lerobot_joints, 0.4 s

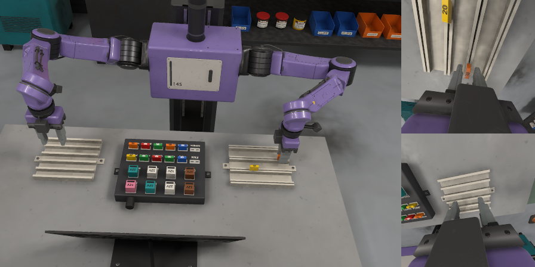R joints 140 68 56 92 -26 -129 66, 481 -414 148, 0 0 -100, 2 -100 0, 46. L joints 120 80 71 123 -41 -117 -6, 405 321 39, 0 0 -100, -100 -2 0, 28. Torso joints 626. Base. Camera 1230 15 1030, -68 2 -74, -3 100 5
{"right_j1.pos": 140.3, "right_j2.pos": 67.6, "right_j3.pos": 55.9, "right_j4.pos": 92.3, "right_j5.pos": -25.8, "right_j6.pos": -128.8, "right_j7.pos": 66.3, "right_grip.pos": 49, "left_j1.pos": 119.5, "left_j2.pos": 79.9, "left_j3.pos": 70.6, "left_j4.pos": 123.4, "left_j5.pos": -41.0, "left_j6.pos": -117.5, "left_j7.pos": -6.2, "left_grip.pos": 30, "t1.pos": 626.4, "forward.pos": 0.0, "left.pos": 0.0, "turn_left.pos": 0.0}

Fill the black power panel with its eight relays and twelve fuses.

{"right_j1.pos": 140.3, "right_j2.pos": 67.6, "right_j3.pos": 55.9, "right_j4.pos": 92.3, "right_j5.pos": -25.8, "right_j6.pos": -128.8, "right_j7.pos": 66.3, "right_grip.pos": 49, "left_j1.pos": 119.5, "left_j2.pos": 80.0, "left_j3.pos": 70.5, "left_j4.pos": 123.5, "left_j5.pos": -41.1, "left_j6.pos": -117.4, "left_j7.pos": -6.3, "left_grip.pos": 0, "t1.pos": 626.4, "forward.pos": 0.3, "left.pos": 0.0, "turn_left.pos": 0.0}
